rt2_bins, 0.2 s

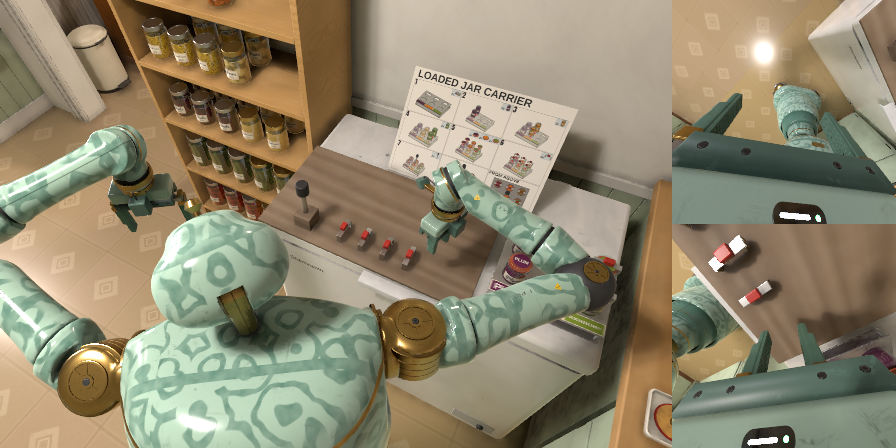R 384 -385 107, 0 -1 -100, 61 -80 0, 38. L 420 218 249, 0 0 -100, 0 -100 0, 110. Base. Camera -171 -121 968, 60 -3 -80, -10 -99 -4

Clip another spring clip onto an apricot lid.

0 136 155 118 129 128 157 168 128 128 128 128 128 128 0 128 128 128
